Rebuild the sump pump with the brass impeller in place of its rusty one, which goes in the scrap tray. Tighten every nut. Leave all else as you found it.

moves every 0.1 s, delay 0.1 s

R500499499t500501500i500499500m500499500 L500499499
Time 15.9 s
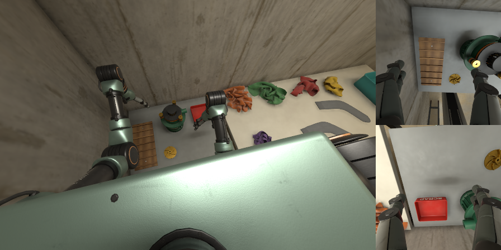C564 R530665330500600500402500479126t500425646i512574647m488574647e543627254 L428646346500600500598500521126t500575645i512426647m488426647e442614272

R504499501500508500500t500509500i500491500m500491500 L499504493
R510499505500520500500t500512500i500488500m500488500 L498511484500501500500
R517499510500535500500t500511500i500489500m500489500 L497520473500502500500
R523498513500546500500t500508499i500490499m500490499 L496527463500503500500
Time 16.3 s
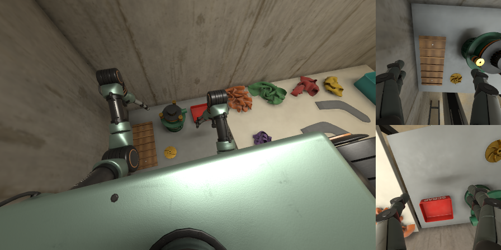C564 R534665332500600500400500504109t500436646i512562647m488562647e548628256 L427651341500600500598500520126t500575645i512426647m488426647e442617267

R526498515500553500500t500507500i500489500m500489500 L497533454500503500500
R527498515500555500500t500506500i500489500m500489500 L499534449500503500500
R526498516501555500500t500506500i500488500m500488500 L503532445500504500500
R527498516501556500500t500507500i500489500m500489500 L507530442500504500500
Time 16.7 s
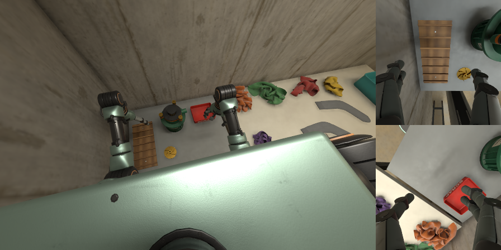C564 R545665339500600500431500572089t500444646i512550647m488550647e563627264 L426665321500600500599500515126t500575645i512426647m488426647e443626246

R526498515500555500500t500508500i500489500m500489500 L510526442500504500500
R527498515500555500500t500508500i500488500m500488500 L512524441500503500500
R527498516500557500500t500508500i500488500m500488500 L513523439500504500500
R526497516500556500500t500509500i500488500m500488500 L513521440500504500500
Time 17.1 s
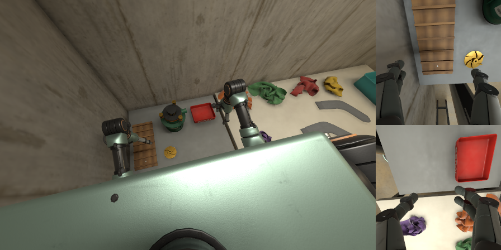C564 R555664345500600500502500600066t500453646i512536647m488536647e575624271 L430675297500600501600500510126t500575645i512426647m488426647e448628220

R526497515500555500500t500509500i500488500m500488500 L512520440499504500500
R526496516501556499500t500510500i500495500m500495500 L511521439499503500500
R527497516501557499500t500512500i500495500m500495500 L509521438500503500500
R526497515500556500500t500512500 L507521438500503500500
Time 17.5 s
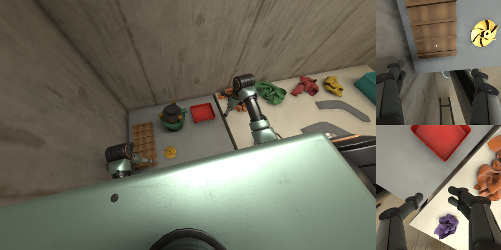C564 R566663352500600500572500569045t500464646i512527647m488527647e584620276 L434684273500600500600500505126t500575645i512426647m488426647e453622195

R526497515500556500500t500505499i500495499m500495499 L504522438500504500500
R525496515500556500500t500519494i500484495m500484495 L501523439500504500500
R525496516501555499500t500506499i500496499m500496499 L499523440500504500500
R526496515501555499500t500517495i500490497m500490497 L497524441500504500500
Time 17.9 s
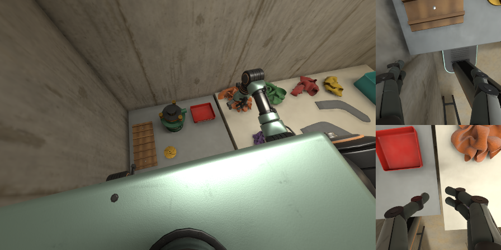C564 R577662359500600499600500498019t500480643i512516644m488516644e590615282 L434693248500600500600500499126t500575645i512426647m488426647e449609174

R526497516501556500500t500494502i500508502m500508502 L495524443500503500500
R526497516500556500500t500494502 L494521450500503500500
R525496515500554500500 L495516463
R524496515500552499500 L496512472500502500500
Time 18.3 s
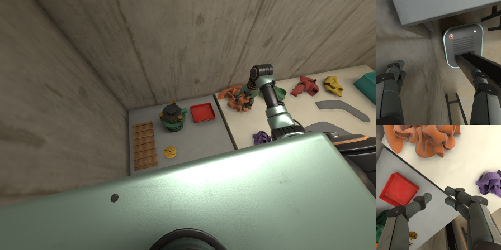C564 R588661366499600500569500428029t500476645i512523646m488523646e594610287 L432702229500600500600500495126t500575645i512426647m488430648e442599163

R520497513500544499500 L497508482
R514497510501534499500 Lm500492497
R507497504501521500500 Lm500490496
R502497500 Lm500488496
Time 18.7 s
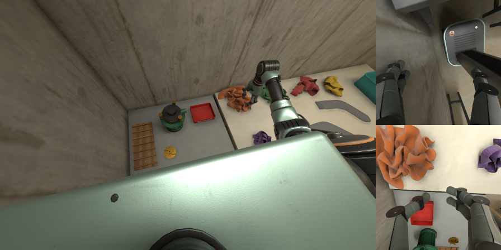C564 R594661370500600500526500403031t500475645i512524646m488524646e595607290 L432703224500600500600500493126t500575646i512427647m488433649e440597161

Lm500487495
Lm500485494
L497501497m500484493
Lm500483493
Lm500481492
R497497497 Lm500480491
R497497496 Lm500479491
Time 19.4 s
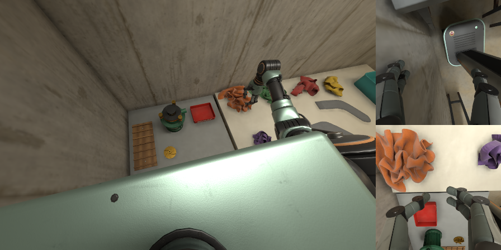C564 R595661370499600500524500403031t500475645i512524646m488524646e595607290 L432703224500600501600500493126t500575646i512426647m488433649e440597161

Lm500478490
Lm500477489
R498497498 Lm500476488
Lm500475488
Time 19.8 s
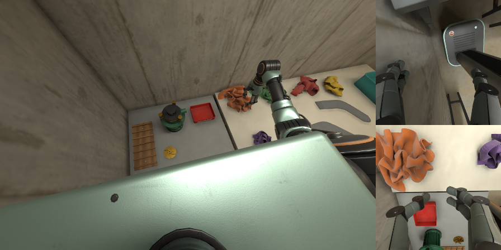C564 R594660369499600500525500403031t500475645i512524646m488524646e595607290 L432703224500600501600500493126t500575646i512426647m488432649e440597161

Lm500475487 B499500502
Lm500474487 B498499510
Lm500473486 B496498521
Lm500472485 B494496533
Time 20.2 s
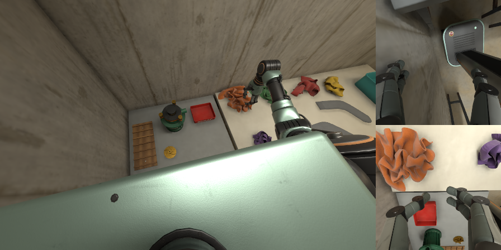C564 R594660369499600500525500403031t500475645i512524646m488524646e595607290 L432703225500600501600500493126t500575646i512426647m488431649e441597160

Lm500471485 B491495544
Lm500471484 B489494553
Lm500471483 B487493562
Lm500472482 B486492569
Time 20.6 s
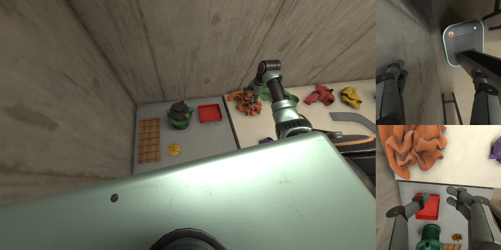C564 R594660369499600500525500403031t500475645i512524646m488524646e594607290 L432703224501600501600500492126t500575646i512426647m488428649e441596159

Lm500470480 B485491576
Lm500472480 B485491579
B484490582
Lm500482485 B483489584
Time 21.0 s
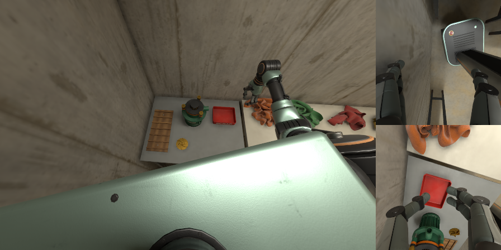C564 R594660369499600500525500403031t500475645i512524646m488524646e596607290 L432704224501600500600499493126t500575645i512426647m488415643e440596161

Lm500491490 B483489584
Lm500512507 B484490583
Lm500518511 B485491578
Lm500517510 B485491574
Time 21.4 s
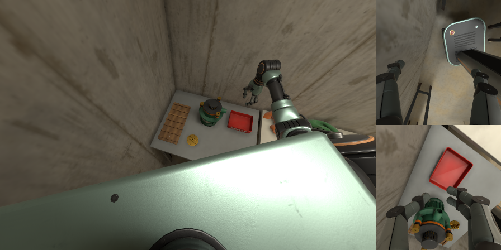C564 R595660370500600500525500403031t500475645i512524646m488524646e595607292 L432704224500600500600500494126t500575645i512426647m488409639e442597160

Lm500509504 B487492565
Lm500502500 B488493558
Lm500498498 B490494549
Lm500496497 B492496538
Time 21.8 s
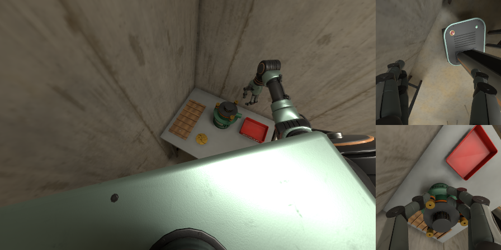C564 R595660369500600500525500403031t500475645i512524646m488524646e595607291 L432704224500600500600500494126t500575646i512426647m488427649e441597160

Lm500495497 B495497528
Lm500495497 B497498516
Lm500495497
Lm500495497
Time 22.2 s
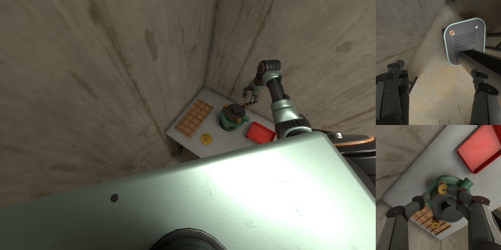C564 R595660369500600500525500403031t500475645i512524646m488524646e596607290 L432704224500600500600500494126t500575646i512426647m488428649e440597162

Lm500495496
hold
Lm500496497
Lm500500499
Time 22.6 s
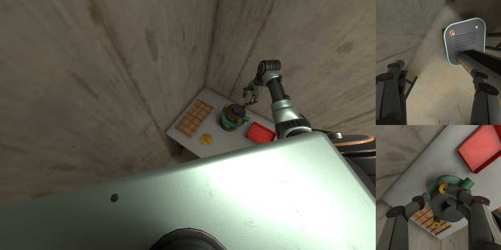C564 R595660369500600500525500403031t500475645i512524646m488524646e596607290 L432704224500600500600500494126t500575646i512426647m488426648e440597162

hold
hold
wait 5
R501499500
hold
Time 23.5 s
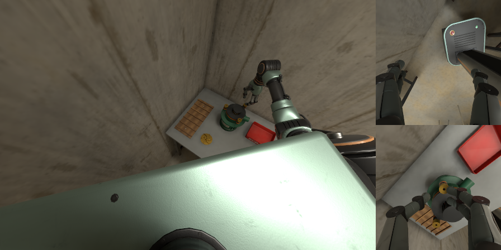C564 R595660369499600500525500403031t500475645i512524646m488524646e596607290 L432704224500600500600500494126t500575646i512426647m488426647e440597162

hold
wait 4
R500506495
R501513491
R502515490500501500500
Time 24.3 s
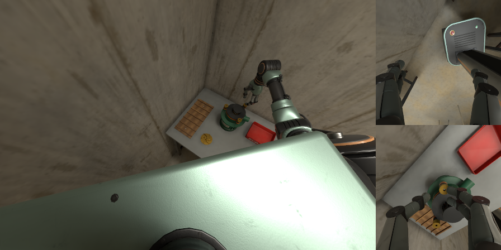C564 R595662368500600500525500403031t500475645i512524646m488524646e597607288 L432704224500600500600500494126t500575646i512426647m488426647e440597162

R501512493
R500512496
R499511498
R499507499
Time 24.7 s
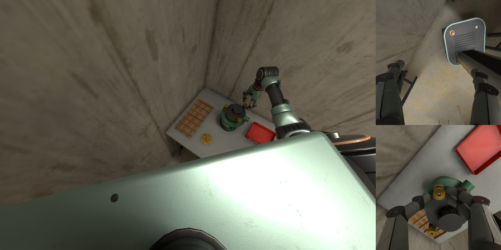C564 R595667366499600500524500403031t500475645i512524646m488524646e596608287 L432704224500600500600500494126t500575646i512426647m488426647e440597162

hold
hold
hold
R500498499500499500500t500507500i500493500m500493500
R500498499500497500500t500502500i500499500m500499500
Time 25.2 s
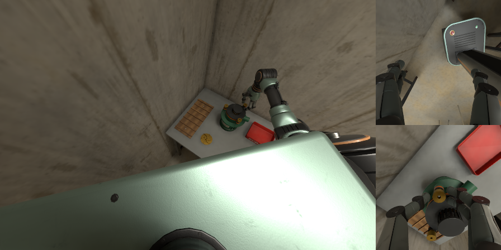C564 R595669366499600500524500403031t500475645i512524646m488524646e596609287 L432704224500600500600500494126t500575646i512426647m488426647e440597162

R500499500500495500500t500509497i500493498m500493498
R500499500500491500500t500504500i500496500m500496500
R499499499500481500500t500503501
R499499499500470500500t500496501m500503501
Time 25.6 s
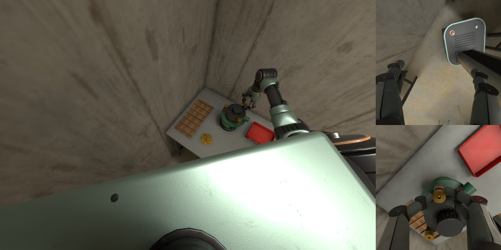C564 R596669366499600500534500406019t500482644i512518646m488518646e596609287 L432704224500600500600500494126t500575646i512426647m488426647e440597162

R499499498500456500500t500499500i500501500m500501500
R499499498500446500500t500510496i500494498m500494498
R499499499501440500500t500518494i500488496m500487496
R499499499501440500500t500522490i500483493m500483493
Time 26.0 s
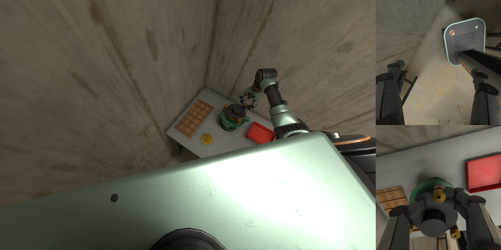C564 R595669366500600499577500436020t500481645i512518646m488518646e596609287 L432704224500600500600500494126t500575646i512426647m488426647e440597162

R499499498500441500500i500484494m500485494
R500499498500439500500t500520491i500484494m500484494
R500498498500440500500
R500498498500440500500
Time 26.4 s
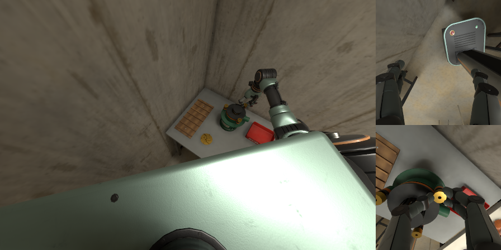C564 R595669366500600500599500515014t500485644i512516645m488516645e596609287 L432704224500600500600500494126t500575646i512426647m488426647e440597162

R501498498500439500500
R501499499500440500500
R501499499500440500500
R500498499500441500500
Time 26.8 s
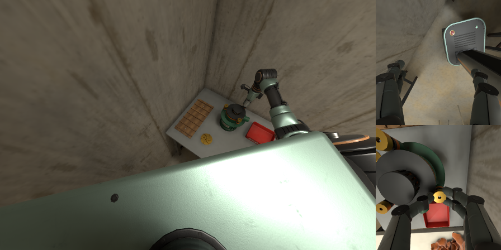C564 R596669365500600500545500589014t500484644i512515646m488515645e596609286 L432704224500600500600500494126t500575646i512426647m488426647e440597162

R500499499500440500500
R500499500500439500500
R500498500500439500500
R500498500500440500500
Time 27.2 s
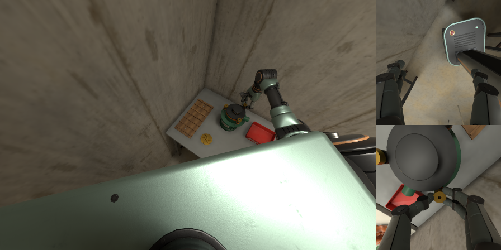C564 R596669365500600500473500596014t500484644i512515646m488515645e596609286 L432704224500600500600500494126t500575646i512426647m488426647e440597162

R500499500500440500500
R500499500500440500500
R499499500500439500500
R499499500500440500500
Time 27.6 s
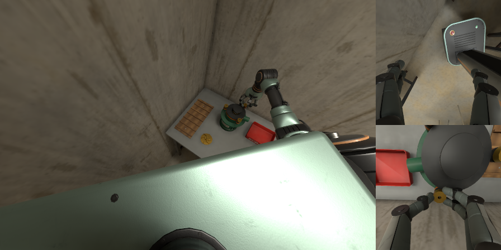C564 R596669366500600501410500544014t500484644i512515646m488515645e597609286 L432704224500600500600500494126t500575646i512426647m488426647e440597162

R499499500500440500500
R499498500500441500500
R498498500500439499500
R498499499500440499500
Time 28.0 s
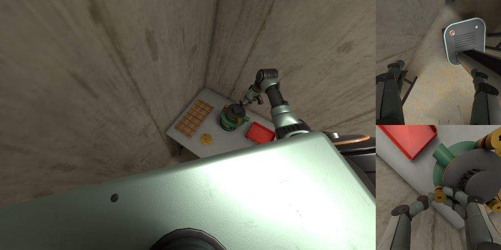C564 R596669366500600500412500453014t500484644i512515646m488515645e596609287 L432704224500600500600500494126t500575646i512426647m488426647e440597162

R498499499500440500500
R499499499500448500500
R499499499500458500500
R499499499500474500500
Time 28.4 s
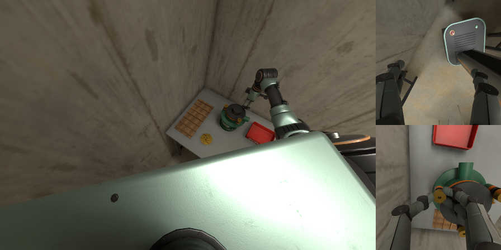C564 R596669366500600500464500407014t500484644i512515646m488515645e596609287 L432704224500600500600500494126t500575646i512426647m488426647e440597162

R499499499500488500500
hold
hold
R500497498500503500500t500512495i500491497m500491497
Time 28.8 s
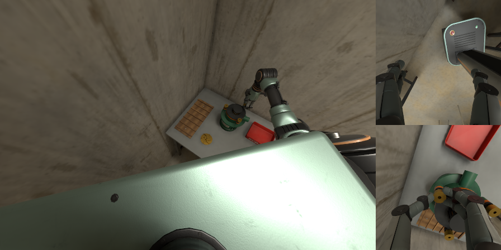C564 R596669366500600500487500401014t500484644i512515646m488515645e596609287 L432704224500600500600500494126t500575646i512426647m488426647e440597162

R500495498500508500500t500502499i500498499m500498499
R500494499500518500500t500499500i500501500m500501500
R500493499501530500500t500498500i500503500m500502500
R500493499501544500500t500497500i500504500m500503500
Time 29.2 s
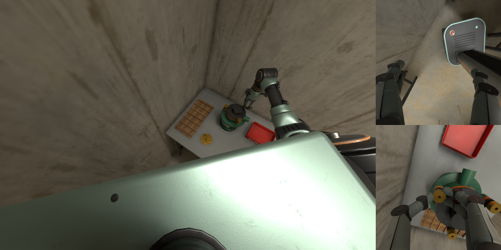C564 R596668366499600500469500405017t500482645i512517646m488517646e597608286 L432704224500600500600500494126t500575646i512426647m488426647e440597161

R500496498500554500500
R500499498500560500500m500502500
R500500499500561500500t500498500i500502500m500502500
R500500498500561500500t500498500m500502500
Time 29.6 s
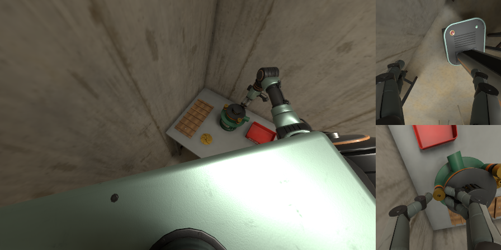C564 R596667366500600501412500452023t500480645i512520646m488519646e597608286 L432704224500600500600500494126t500575646i512426647m488426647e440597162

R499499498500560500500t500498500i500502500m500502500
R499499498500561500500
R499499498500561500500t500499501m500501501
R499499498500561500500m500501501
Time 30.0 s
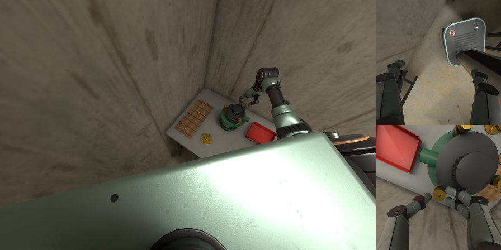C564 R596667366500600501403500523027t500478645i512522646m488521646e597608286 L432704224500600500600500494126t500575646i512426647m488426647e440597162

R499499498500561500500
R499499499500560500500
R499499499500561500500
R498499499500561500500
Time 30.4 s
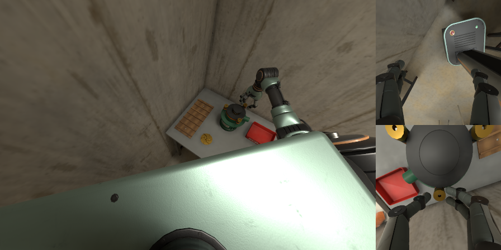C564 R596667366501600500463500593028t500477646i512522646m488522647e597609286 L432704224500600500600500494126t500575646i512426647m488426647e440597162

R498499499500560500500
R499499499500560500500
R499499500500560500500
R499499500500560500500
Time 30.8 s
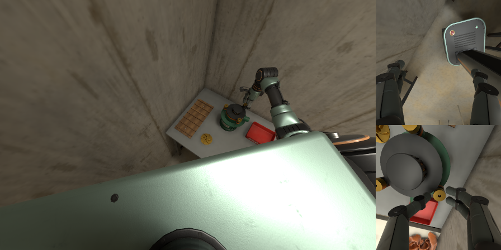C564 R596667365500600499546501589028t500477646i512522646m488522647e597609286 L432704224500600500600500494126t500575646i512426647m488426647e440597162

R499499500500560500500
R499499500500560500500
R500498500500560499500
R500498500500561499500
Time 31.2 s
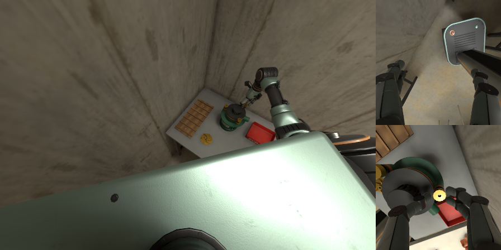C564 R595667366499600499597501525028t500477646i512522646m488522647e596609287 L432704224500600500600500494126t500575646i512426647m488426647e440597162

R500499500500561500500
R500499500501560500500
R500500500501561500500
R500502500500559500500
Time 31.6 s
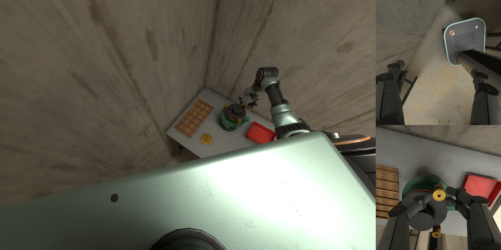C564 R595667366499600500583500444028t500477646i512522646m488522647e597608287 L432704224500600500600500494126t500575646i512426647m488426647e440597162

R500503499500553500500
R500503499500543500500
R500502499500525500500
R499501500500511500500
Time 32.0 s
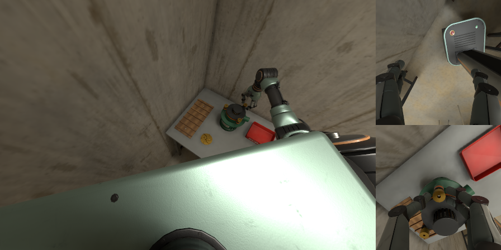C564 R596668366499600500533500406028t500477646i512522646m488522647e596609287 L432704224500600500600500494126t500575646i512426647m488426647e440597162

R499499500
hold
Rt500504500i500499501m500497500
R500499499500498500500t500506500i500496501m500494500
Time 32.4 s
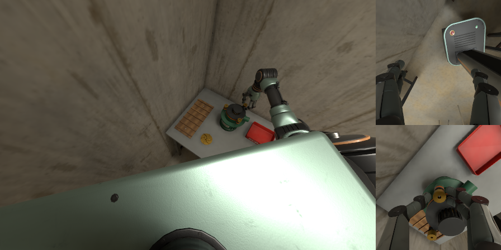C564 R596669366499600500524500403028t500477646i512522646m488522647e596609287 L432704224500600500600500494126t500575646i512426647m488426647e440597162

R500499499500497500500t500506500
R500499499500495500500t500505500i500495500m500494500
R500499499500493500500t500502499m500499499
R499499499500484500500t500506497i500496498m500496498
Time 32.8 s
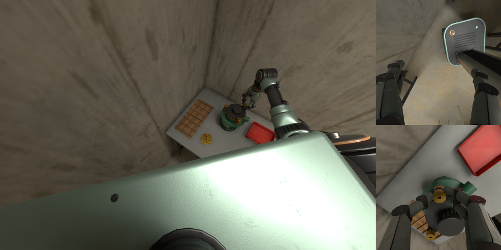C564 R596669366499600500527500404019t500482646i512519647m488517647e596609287 L432704224500600500600500494126t500575646i512426647m488426647e440597162

R499499499500472500500t500512495i500492497m500492497
R499499498500458500500t500517493i500488495m500489496
R499498498500448500500t500512495i500491497m500492497
R499498498500442500500
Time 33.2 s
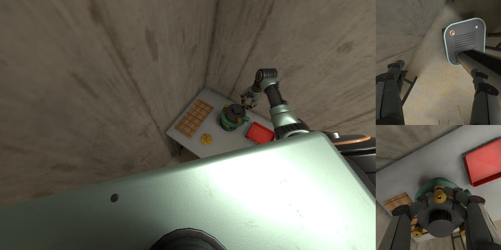C564 R595669366499600500567500426015t500484645i512517646m488515646e596609287 L432704224500600500600500494126t500575646i512426647m488426647e440597162

R499498498501440500500
R500498498501440500500t500511496
R500498498500440500500
R500498498500440500500
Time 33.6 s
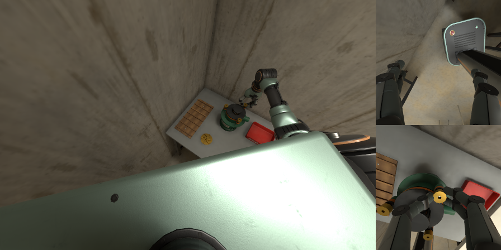C564 R595669366499600500600501491015t500484645i512517646m488516646e596609287 L432704224500600500600500494126t500575646i512426647m488426647e440597162

R500498498500440500500
R500498498500440500500
R500498499500440500500
R500498499500440500500
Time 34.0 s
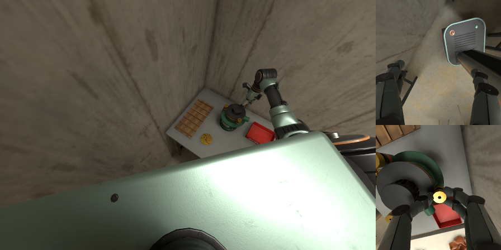C564 R595669365500600499566500576015t500484645i512517646m488516646e596609286 L432704224500600500600500494126t500575646i512426647m488426647e440597162

R500498499500441500500
R500498499500440500500
R500498499500440500500
R500498500500439501500
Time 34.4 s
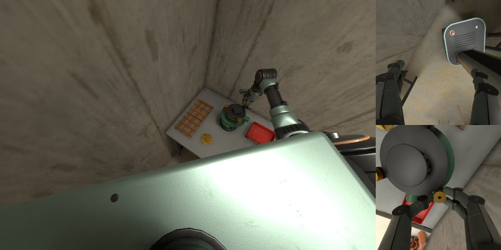C564 R596669365501600499499501600015t500484645i512517646m488516646e596609286 L432704224500600500600500494126t500575646i512426647m488426647e440597162

R500498500500440501500
R500498500500439500500
R500498500500440500500
R499498500500440500500
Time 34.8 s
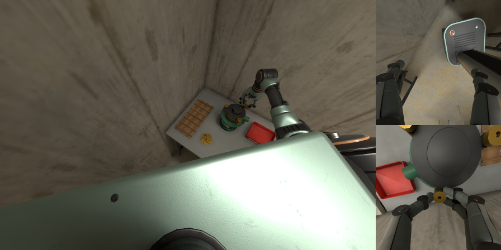C564 R596669366500600500418500557015t500484645i512517646m488516646e596609286 L432704224500600500600500494126t500575646i512426647m488426647e440597162

R499498500500439500500
R499498500501440500500
R499498499500440500500
R499498499500439500500
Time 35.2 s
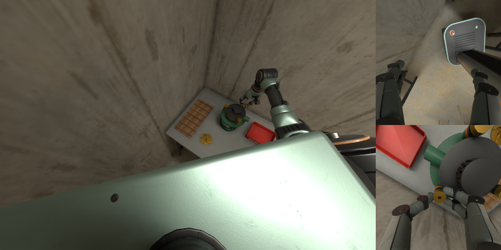C564 R596669366500600500401500487015t500484645i512517646m488516646e596609286 L432704224500600500600500494126t500575646i512426647m488426647e440597162

R498498499500440500500t500513495i500491497m500491497
R498498499500439500500t500515494i500490497m500490497
R499498499500446500500t500513495i500491497m500491497
R499498499500455500500t500515493i500490496m500490496
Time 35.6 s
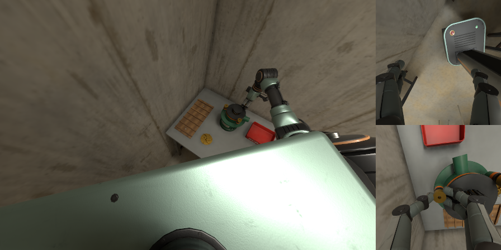C564 R596669366500600500453500412015t500484645i512517646m488515646e596609287 L432704224500600500600500494126t500575646i512426647m488426647e440597161

R499498498500470500500t500513495i500491497m500491497
Rt500511495i500492497m500492497
Rt500512495
Rt500514494i500490496m500490496
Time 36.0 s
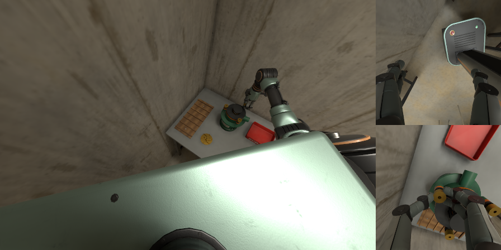C564 R596669366500600500486500401015t500484645i512517646m488515646e596609287 L432704224500600500600500494126t500575646i512426647m488426647e440597161

Rt500511496i500493498m500493498
R500497498500501500500t500505498i500497499m500497499
R500496498500504500500t500499500i500501500m500501500
R500494499500513500500t500499500i500502500m500502500
R500493499501525500500t500498500i500503500m500503500
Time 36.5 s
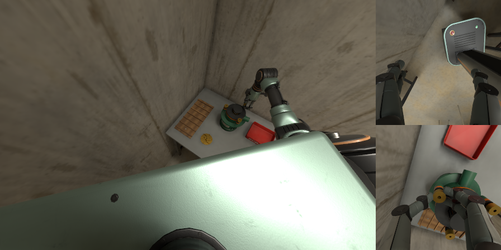C564 R596668366499600500478500402019t500482646i512518646m488517646e596608287 L432704224500600500600500494126t500575646i512426647m488426647e440597161

R500494499501539500500t500497500i500504500m500503500
R500497498500550500500t500496500i500504500m500503500
R500499498500558500500i500502500
R500499498500561500500m500502500
